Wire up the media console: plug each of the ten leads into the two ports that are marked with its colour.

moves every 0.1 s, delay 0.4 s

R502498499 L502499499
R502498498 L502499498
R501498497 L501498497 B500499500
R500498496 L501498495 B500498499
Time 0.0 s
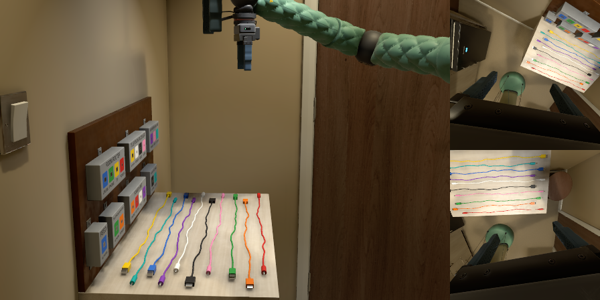C511 R515514628500600500486500599110e626497675 L495492482500600500486500599110e568454379

R500498495 L502499495 B499497499
R500499494 L502499494 B499496499
R500498492 L502498492 B499496498
R500498491500499500500 L501498491500499500500 B499495498
R499497489 L501499489 B499494498
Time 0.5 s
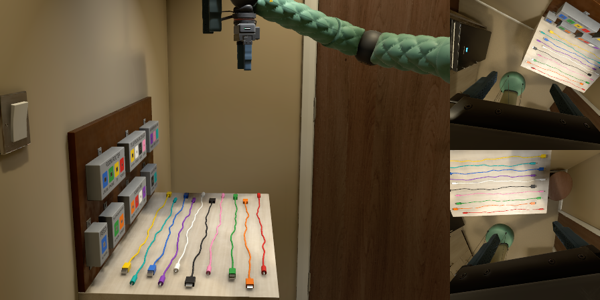C511 R515514628500600500487500599110e626497675 L495492482500600500486500599110e568454379

R498498488 L501499488 B499493498
R498498487 L501499486 B498492497
R498498487 L501498486500499500500 B498491497
R498498486500499501500 L502498485 B498490496
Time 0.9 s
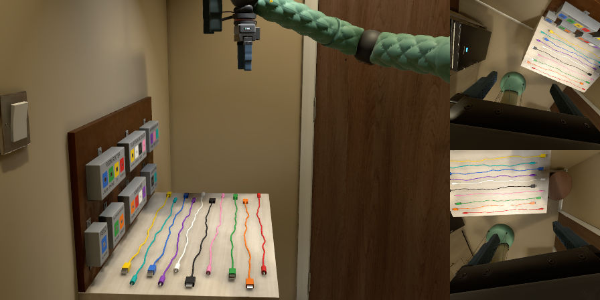C511 R515515628500600500486500599110e626497677 L495492482500600500486500599110e568454379

R497498484 L502498484e501502496 B498490496
R497498483500499500500 L501499482500499500500 B498489496
R496497480 L501498480 B498488496
R496498481500499500500 L501499481 B498488496
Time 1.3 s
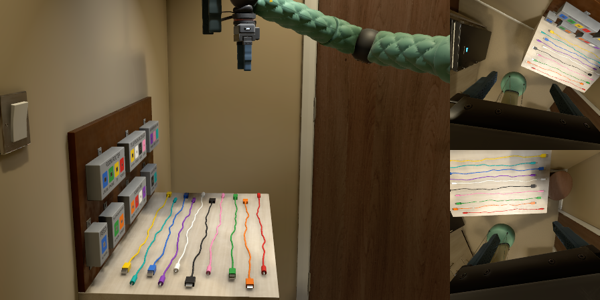C511 R515515628501600500487500599110e625496680 L495492482500600500486500599110e569455380

R496498479 L501498479500499500500 B497487496
R497498479500499500500 L501498478 B497487495
R497498479500499500500 L502498478500499501500 B497486495
R496498478500499500500e481491491 L501498477e503503492 B497485495
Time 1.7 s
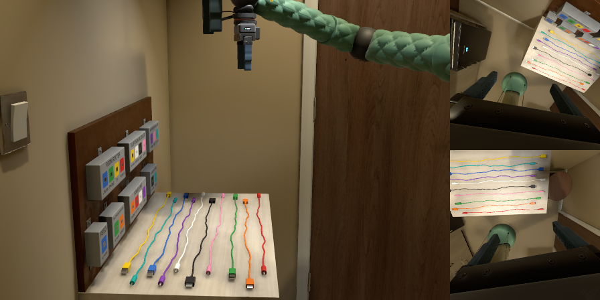C511 R514514628500600500487500599110e622494685 L495492482500600500486500599110e571456381

R495498477500499500500 L501499476500499500500 B497485495
R495497477500499501500 L501498476 B497485494
R494498475500498500500 L500499474500498500500 B497484494
R495499476 L500499475 B497484495
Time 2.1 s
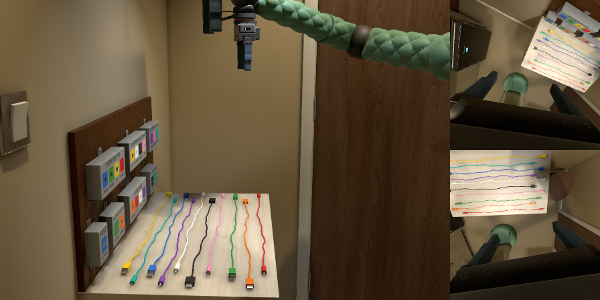C511 R515514628500600500487500599110e621492689 L495492482500600500486500599110e572457382

R495499475500499500500 L501499474500499500500e504503491 B497484494
R495498474 L502498474500499500500 B497483494
R495497474500499500500 L502497474500499500500 B497483494
R495498474500498500500 L501498473500499500500 B496483494
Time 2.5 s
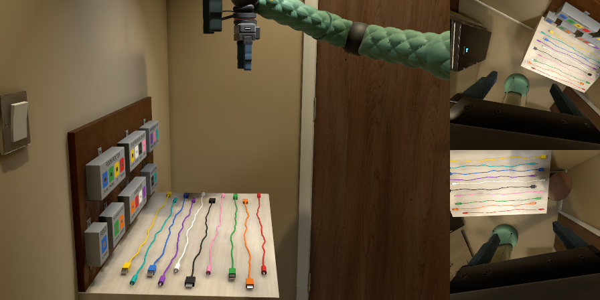C511 R514514628500600500486500599110e617489695 L495492481500600500486500599110e575458384

R495498475e479492488 L500499474500498500500 B496483494
R495498473 L501499473 B497483494
R494498474500499501500 L501498473500499500500 B497483494
R494498473 L500499472500499500500e504505491 B496483494
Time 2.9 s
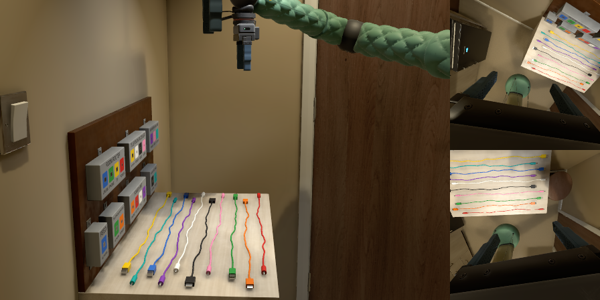C511 R514514627501600501487499599110e615487699 L495492481500600500486500599110e577458386

R494498474499498500500 L501499473e505504491 B496483494
R495498475 L502498474500499500500e504504492 B497483494
R496499475500499500500 L501498474500498500500 B497483494
R495499475500499500500 L500498475 B497484494
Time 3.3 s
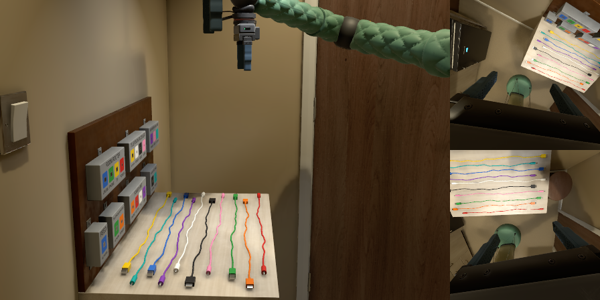C511 R514514627500600501486499599110e612483705 L495492481500600500486500599110e580461390

R495499476500499500500 L501499475500499500500 B497484494
R495498476500499500500 L501499475500499500500 B497484495
R495497476e479495485 L501499476500499500500 B497485495
R495497478500499501500e480494485 L501498477500499500500 B497486495
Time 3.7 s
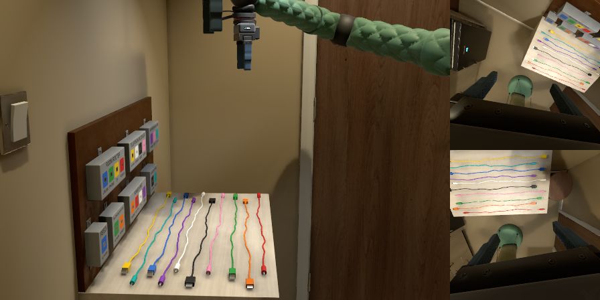C511 R515514627500600500486500599110e609481709 L495492481500600500486500599110e583462393

R496497478e480495485 L502498477500499500500 B497486495
R496499479500499500500 L502498477 B497486495
R496499480 L501499480500499500500 B497487495
R496498481500499500500 L500499481e502503497 B498487496
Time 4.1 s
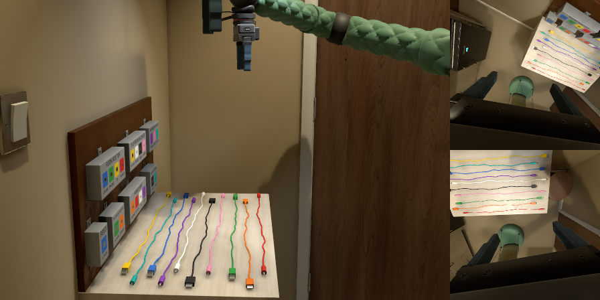C511 R514515627501600500487500599110e607480712 L495492481500600500486500599110e585464395

R496498482 L500499481500499501500e502502497 B498488496
R497499483500499500500 L501498482500499501500e501502498 B498489496
R498498483500499500500 L502499482500499500500 B498489496
R498498484500499500500 L502498483500499500500 B498490497
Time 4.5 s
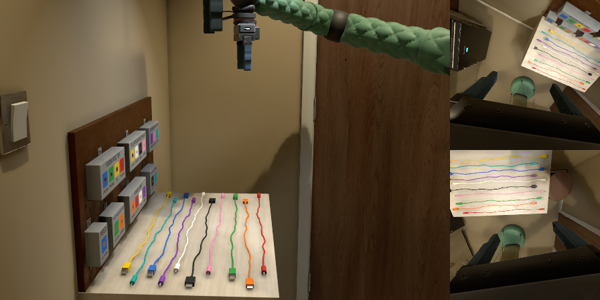C511 R515514627500600500487500599110e604478715 L495492481501600500486500599110e588465399

R498498486 L501499485 B498491497
R498498486500499500500 L501499487 B498491497
R498498488 L501499489500499500500 B498492497
R498499490e489497490 L501499490 B498493497
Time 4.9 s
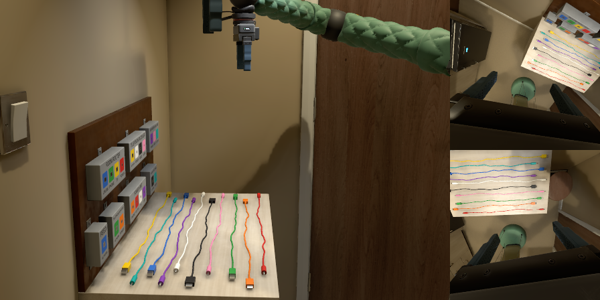C511 R514514627500600500486500599110e603477717 L495491481500600500486500599110e590465401

R499499492 L501498491 B499494498
R499498492 L501498491 B499495498
R499499493500499500500 L501499493 B499496498
R500498494 L501499495 B499497499
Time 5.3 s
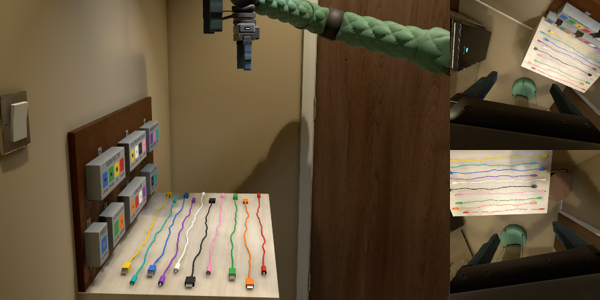C511 R514514627501600500486500599110e601476718 L495492481500600500486500599110e592466403

R501498497 L502498497 B500498500
R501498498 L502498497 B500498499
R501499499
hold
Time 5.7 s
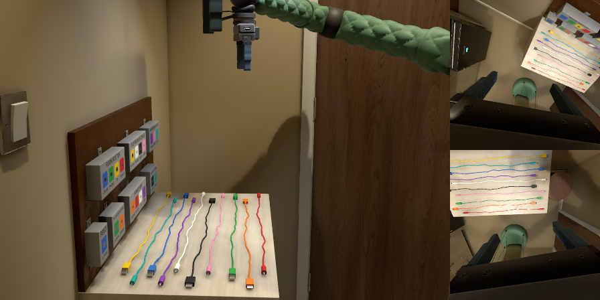C511 R514514627501600500486500599110e601475719 L495492481500600500486500599110e593467405

hold
hold
R500501501500502501500 L501502502500498501500
R498504502500505502492 L500506505500496502492
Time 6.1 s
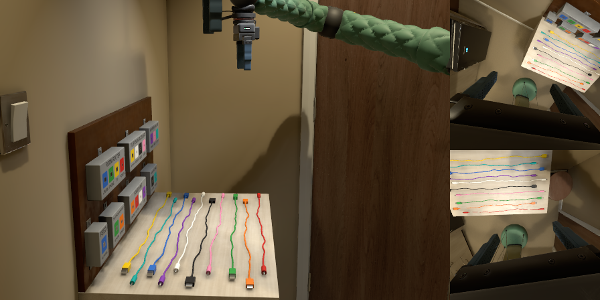C511 R514514627501600500486500599110e601474719 L495492481500600500486500599110e593467405

R496509504500509503500 L498513509499493503500
R493513506499513505489 L496518513499490505485
R491516507500516506500 L496522517499488506500
R490517507500517507493 L496525518498487506494
